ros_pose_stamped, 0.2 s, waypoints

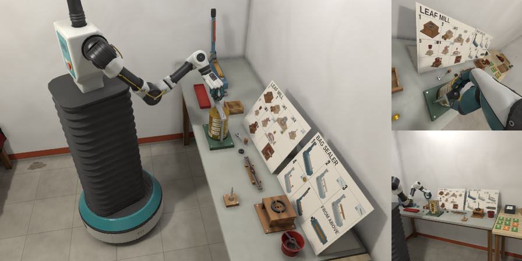R 520 -348 221, 1 0 -100, 25 -97 0, 25, tips 14 26 124, 25 66 126, 7 67 126, -9 40 61, -21 39 55. Base. Camera -392 -1488 1215, 43 63 -65, 82 -57 0
pose: {position: {x: 0.5202, y: -0.3482, z: 0.2212}, orientation: {x: 0.992, y: 0.125, z: 0.003, w: 0.001}}
gripper: {position: 0.0253}
thumb: {thumb_x: 0.0144, thumb_y: 0.0261, thumb_z: 0.1244}
index: {index_x: 0.0250, index_y: 0.0657, index_z: 0.1256}
middle: {middle_x: 0.0067, middle_y: 0.0671, middle_z: 0.1257}
ring: {ring_x: -0.0094, ring_y: 0.0399, ring_z: 0.0612}
little: {little_x: -0.0210, little_y: 0.0393, little_z: 0.0553}
base: {forward: 0.0000, left: 0.0000, turn_left: 0.000}

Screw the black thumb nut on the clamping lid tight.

pose: {position: {x: 0.5200, y: -0.3489, z: 0.2213}, orientation: {x: 0.952, y: 0.308, z: -0.001, w: 0.002}}
gripper: {position: 0.0360}
thumb: {thumb_x: 0.0154, thumb_y: 0.0191, thumb_z: 0.1244}
index: {index_x: 0.0250, index_y: 0.0737, index_z: 0.1256}
middle: {middle_x: 0.0067, middle_y: 0.0741, middle_z: 0.1257}
ring: {ring_x: -0.0094, ring_y: 0.0399, ring_z: 0.0632}
little: {little_x: -0.0210, little_y: 0.0393, little_z: 0.0573}
base: {forward: 0.0002, left: 0.0001, turn_left: 0.000}
